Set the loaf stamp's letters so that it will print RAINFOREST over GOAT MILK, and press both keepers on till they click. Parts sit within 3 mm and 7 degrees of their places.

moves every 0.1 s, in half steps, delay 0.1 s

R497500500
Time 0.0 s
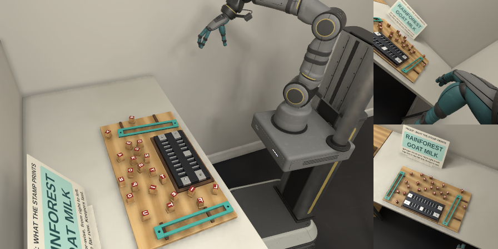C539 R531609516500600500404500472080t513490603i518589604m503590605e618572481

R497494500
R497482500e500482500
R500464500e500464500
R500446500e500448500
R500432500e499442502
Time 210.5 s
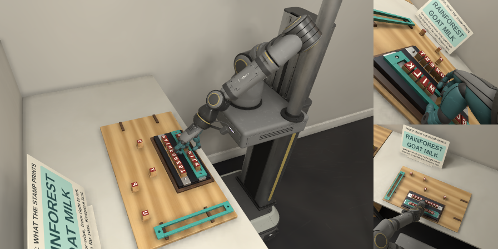C539 R509672430500600500408500460024t513514590i513565591m505536563e587571454

Rt501511500i501489501
Rt501510500i501490500
Rt499500499i500499498
Rt500502498i501497497m500500498
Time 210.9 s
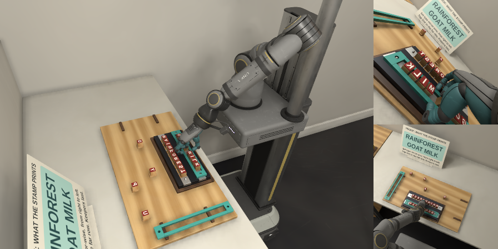C539 R509672430500600500408500460019t514517592i514560593m505536563e587571454

Rm500500497
Rt500504499i501495499
Rm500500497
hold
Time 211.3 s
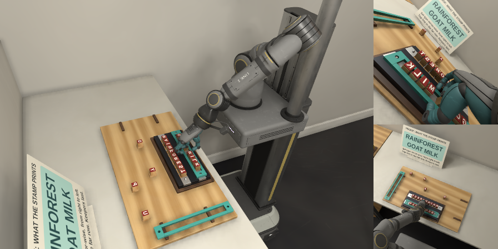C539 R509672430500600500408500460019t514517591i514561592m505537559e587571454

Rt500505498i501494498m500500497
R497498500
R497496500t500507498i501492498m500500498
hold
Rt500508498i501491497m500500498
hold
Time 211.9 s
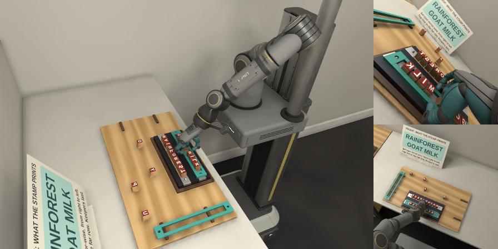C539 R509672430500600500408500460019t514517591i514560592m505537556e587570455

hold
R499498502t500504499i501495499
R499500502t501500500i501500500m500500501
Rt500499500i500501500
R500498500t500498500i500502500
R500488500t499497500i499503500
R499474502i499503500
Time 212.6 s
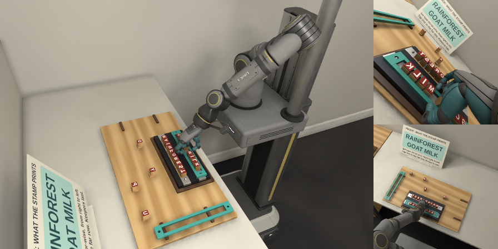C539 R509671430500600500408500460021t514515591i514561592m505537556e587570455

R499456502t500500499m500500503
R499448502i500501499m500500505
R496458502m500500505
R496476502m500500504
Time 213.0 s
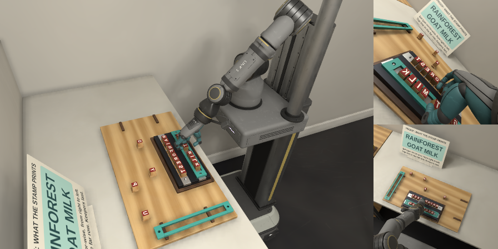C539 R509665430500600500408500460023t514515591i513564592m505536559e581562464

R497488495499496502500t499497500i499504500
R498486472495484509500e556528467
R498480445490468518500e602564432
R506480417486444522500i500501500
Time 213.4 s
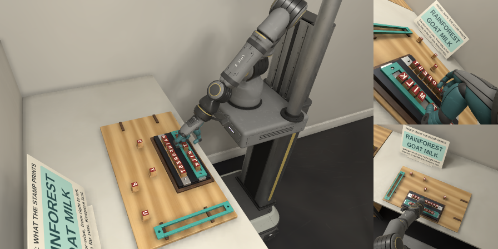C539 R509662426497600498411497454027t513512591i513567591m505536562e582561466

R513486400484424521500
R517492387485410517500e540588415
R513496379489404509500e486566422
R512500372495402503500e449548428
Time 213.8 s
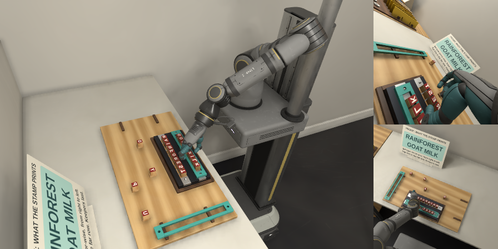C539 R511660409490599488440485422027t513512591i513567591m505536562e592575453

R509500369498402499500e423540433
R510500368505404497500e412540436
R510498368508404497500e407548439
R510498368513404498500e403560441
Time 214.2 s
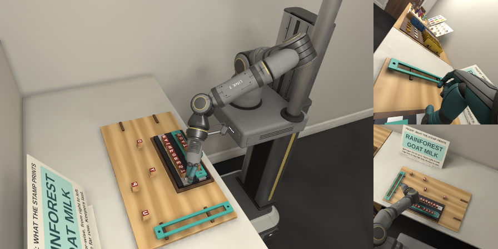C539 R513660390496599486481486403027t513512591i513567591m505536562e584580444

R507502373517406499500e400572447
R506510393520422502500
R505516422520440504500
R503514454513464503500
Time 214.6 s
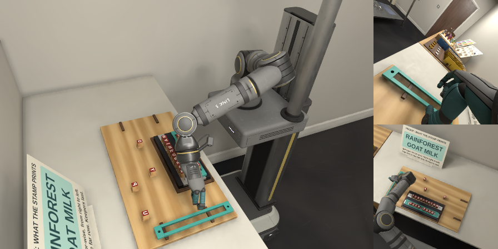C539 R515661369501600497533497406027t513512591i513567591m505536562e566593434

hold
hold
hold
R499498502500500500500
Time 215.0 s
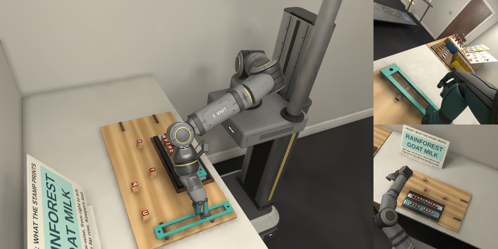C539 R515662367500600500540500408027t513512591i513567591m505536562e563596433

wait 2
R498512499
R497532495
R495550493
R495558496
R497554500
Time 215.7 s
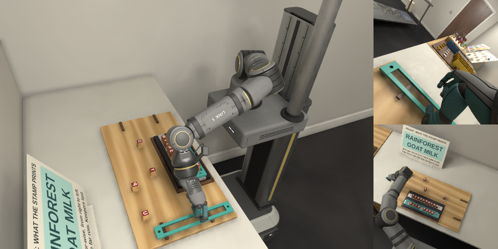C539 R515667366500600500540500408027t513512591i513567591m505536562e562599432

R499546502
R500532503
R499522502
hold
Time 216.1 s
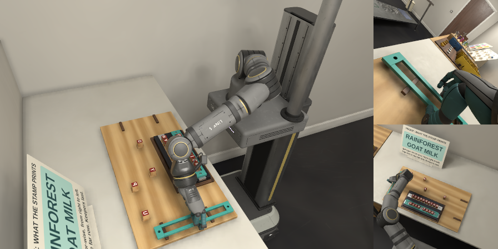C539 R515675366500600500540500408027t513512591i513567591m505536562e561602432

Ri500499500
Rt501506500i501494500
Rt501512500i501488500
Ri501488500
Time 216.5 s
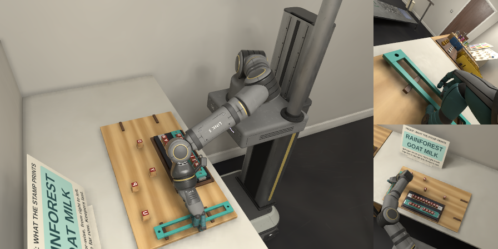C539 R514676366500600500540500408023t513514591i513564592m505536562e561602432

Rt501506500i501494500
Rt500499499i501497498m500500499
Rt500504498i501493496m500500497
Rt500507497i501490495
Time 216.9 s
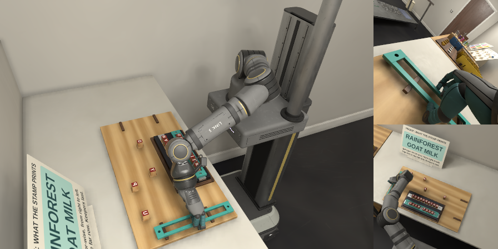C539 R514676366500600500540500408020t513516591i514560592m505536561e561602432

Ri501492497m500500497
Rt501511497i502489497m500500497
hold
R500496500i502489496m500500497
R500494500
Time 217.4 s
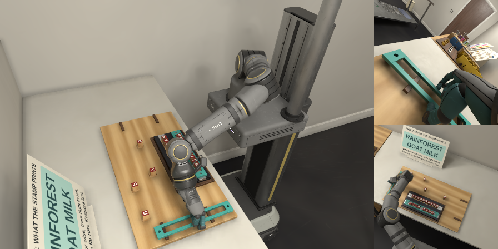C539 R514676366500600500540500408019t513517591i514560592m505537557e561602432

R499480502
R500462503m500500498
R500442503
R499426502e508472507
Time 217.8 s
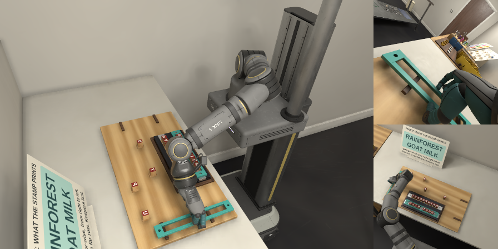C539 R514674366500600500540500408019t513517591i514560592m505537555e561601432

R495430512503492500500m500501499
R491446529503480500500
R485468553504460501500
R477484578507442504500
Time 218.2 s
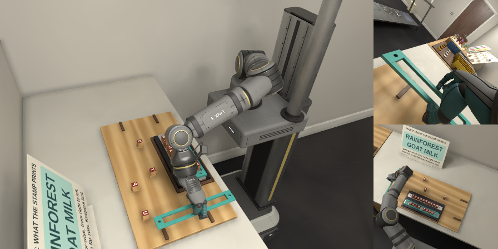C539 R514663367500600501543501410019t513517591i514560592m505537553e562597433

R472494595508428507500
R470498604508420507500
R469498608508418507500
R467498610508418507500
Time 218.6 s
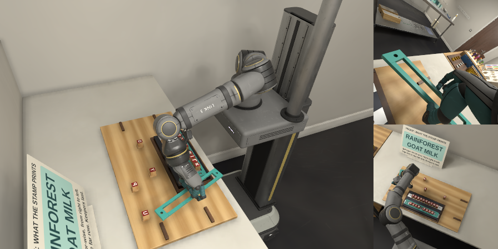C539 R510662382495600504575506434019t513517591i514560592m505538553e555595434

R469498611506418508500e484508500
R470500610505416510500
R470500610505416510500e497494503
R470500612505418510500e499482507
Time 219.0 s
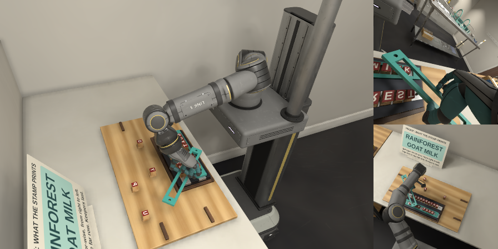C539 R505661397489599503594512468019t513517591i514560592m505538553e554596435

R469498614502418510500
R469498614501418511500
R473504601501424508500
R478512582499438507500
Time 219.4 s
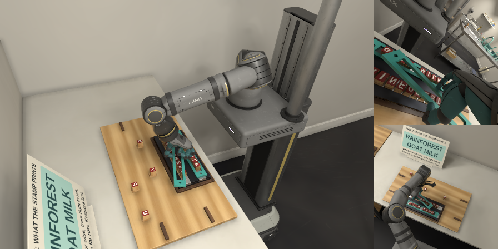C539 R500661414483598497598518512019t513517591i514560592m505538553e554593436

R485520556502458504500
R491520532
R495516514502490501500
hold
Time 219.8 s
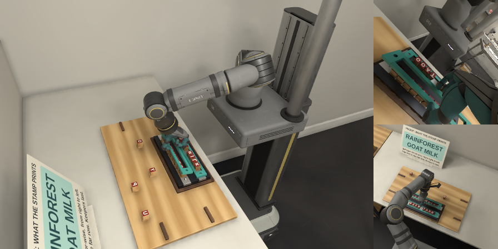C539 R497664425481598492590520538019t513517591i514560592m505538553e556592436

hold
hold
hold
R500506500502502501500
R500512500
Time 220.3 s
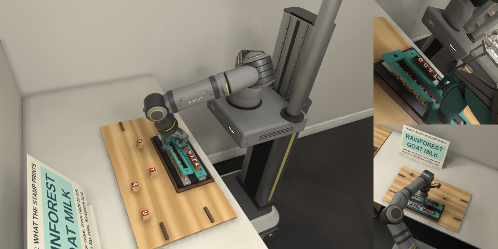C539 R497665425481598492590521539019t513517591i514560592m505538553e556592435

R502516501
R502514501
R502510501
R499506502
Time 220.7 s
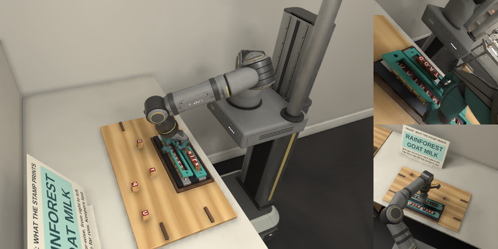C539 R498667425480598493590521539019t513517591i514560592m505538553e556593435

R494502500
R490500499
R491500498
R493502499
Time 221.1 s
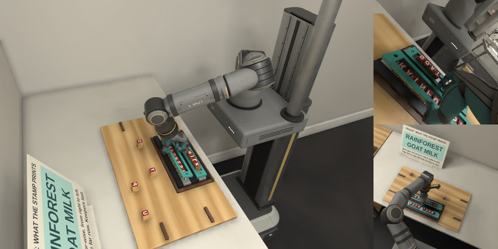C539 R497668425480598493590521539019t513517591i514560592m505538553e555594435

R497504500
R499506502
R499508502502500491500
R499510502509502481500
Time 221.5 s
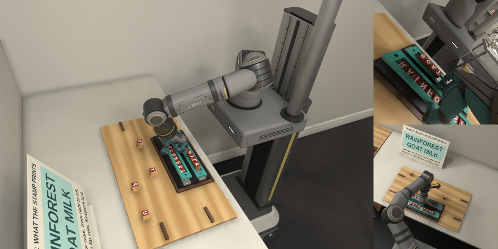C539 R497669424481598493590521539019t513517591i514560592m505538553e555595435

R497510503511502472500
R497510503512500471500
R497510503510500477500
R499510502506500484500
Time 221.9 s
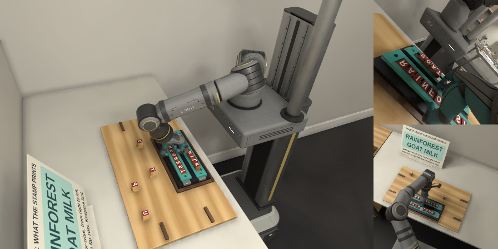C539 R497671425494600499592506539019t513517591i514560592m505538553e547599435

R500510500e479506506
R499510502501500496500e485500505
Re490494505
hold
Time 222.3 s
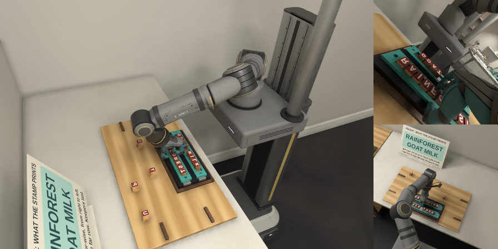C539 R497672424499600501592500539019t513517591i514560592m505538553e544600436

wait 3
Rt501505498i501494498
Rt500500501i500499500
Rt500499500i500501500
Rt500498500i500502500
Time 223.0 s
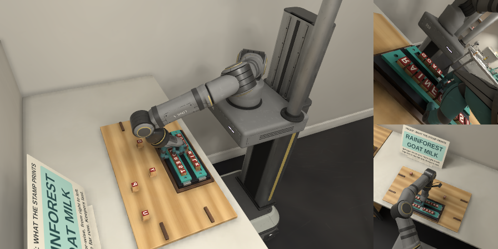C539 R497672425500600501592500539021t513516591i514561592m505538553e543600436

Rt500498500i500502500
Rt500498500i500502500
hold
R500498503
R500494503t500501499i500502500
R500488503
R499484502t500501500
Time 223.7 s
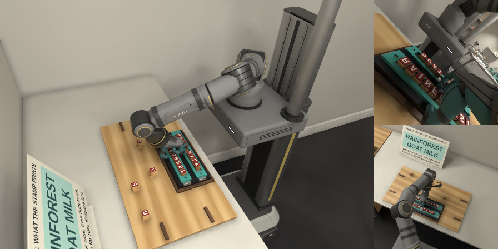C539 R497672425499600501592500539024t513514591i514563592m505538553e544599436

R496484505498498499500
Rm500499504
R495494506498498499500m500499506
Rm500499506
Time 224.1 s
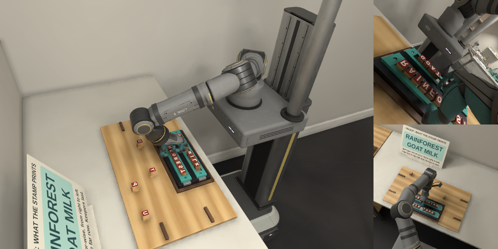C539 R497670425500600501592500540023t513514591i514564592m505537555e543599437

Rm500500505
Rt500505500i500495500m500500504
hold
Ri500495500
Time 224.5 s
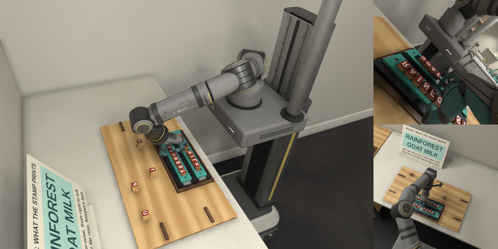C539 R496670425500600500592500540022t513515591i514563592m505536561e543598437

Ri500497500
Rt500502500
Rt501502500
Rt500500499i500498499
Rt501502498i501495498m500500498
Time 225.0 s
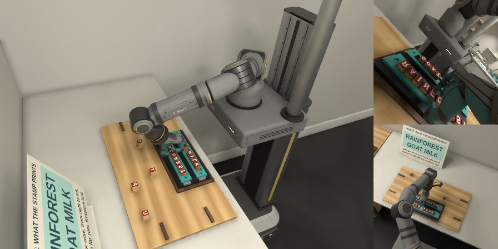C539 R496670425500600500592500540013t514521591i514558592m505536562e543598437

R502502501t500499500i500499500m500501500
R502504501t500503500i500498500m500500499
R500510503t500500501i499502501m500500501
R499512502
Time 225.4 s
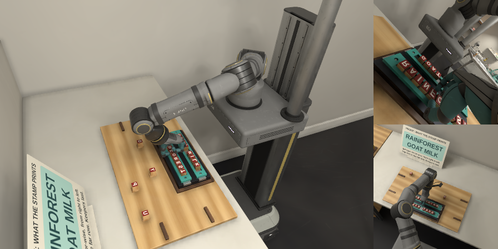C539 R497671425500600500592500540011t514522590i515555591m505537562e543599436

R499514502
R499516502i500502501
R499520502
R499524502
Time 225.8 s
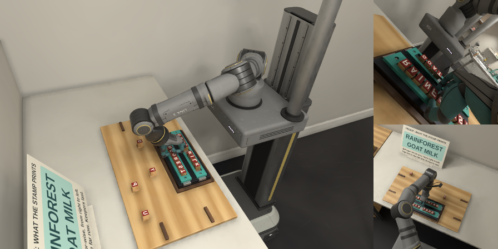C539 R497671425500600500592500540011t514522590i515556590m505536562e543599436

R499526502i499502502
Rt500499502
Ri499503503
Rt500498502i499503504
Rt500499502i499503503
Rt501502501i500500502m500500499
Rt500504500i500497501m500500497
Rt501506500i501495500
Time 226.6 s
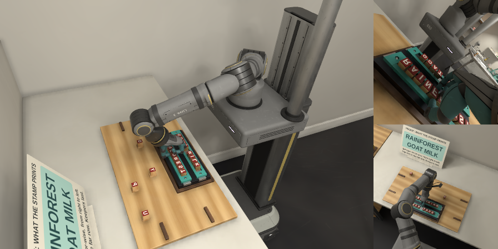C539 R497672425499600500592500540011t514523589i515557589m505536562e543600436

Rm500500497
R497510503m500500497
R497500503t501504501i500498501
R499494502t500500502i499501502m500499500
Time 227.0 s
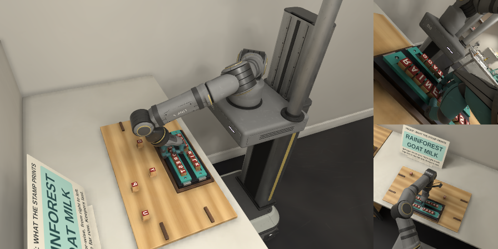C539 R497672425500600500592500540008t514524588i515554588m505537558e543600436

R499490502t500493503i499507503m500500503
R499490502t499489502i498511502m500500505
Rt500489501
Ri499506500
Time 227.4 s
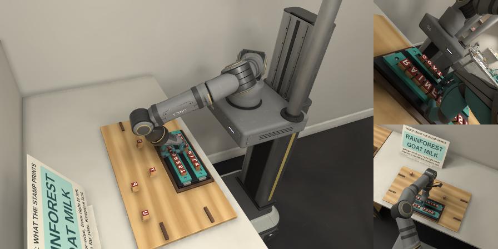C539 R497671425500600500592500540018t514518591i514561591m505536561e543599437

Rt500497500
R499502502
R500506503
R500508503
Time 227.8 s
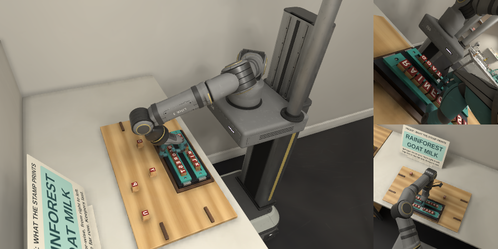C539 R497671425500600500592500540025t514513591i513565591m505536562e543599437

R500508503
R499506502
hold
hold
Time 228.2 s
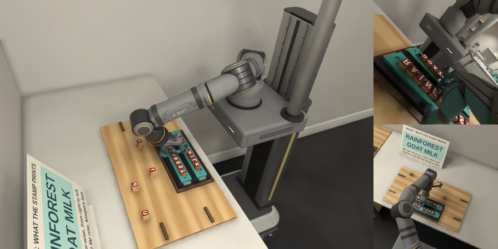C539 R497672425500600500592500540025t514513591i513565591m505536562e543599436

Rt500503500i500497500
Rt501508500i501492500
Rt501512500i501488501
Rt501507500i501492500
Rt499500499i500499499
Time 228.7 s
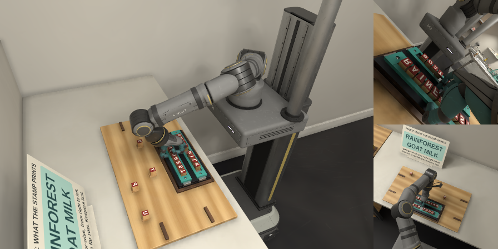C539 R497672425500600500592500540019t514517592i514560593m505536562e543599437

Rt500501498i501498497m500500498
Rm500500497
Rt501505499i501495499
Rm500500497
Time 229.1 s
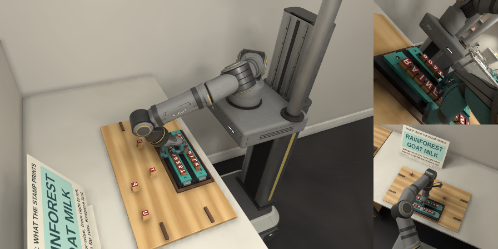C539 R497672425500600500592500540019t514516590i514561591m505536561e543599436

Rt500504499
hold
R499498502
R499496502
hold
R499496502
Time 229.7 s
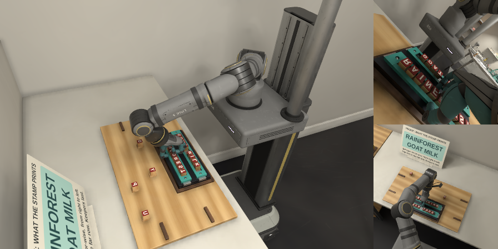C539 R497672425500600500592500540019t514517591i514560592m505536558e543599437

hold
Rt500506499i501493498m500501498
hold
Rt500508498i501492497m500500498
Rt500504499i500496499m500499500
R500500503t500500499i500500499m500499501
Rt500499500i500501500
Rt500498500i500502500
R499492502t500497500i500503500
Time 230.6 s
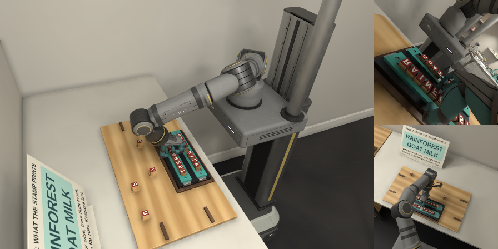C539 R497672425500600500592500540019t514516591i514561592m506536557e543599436

R499480502
R499464502t500499500i500502500m500500503
R499452502t500501500m500500504
R499442492499500502500t499498500i499504500m500500504
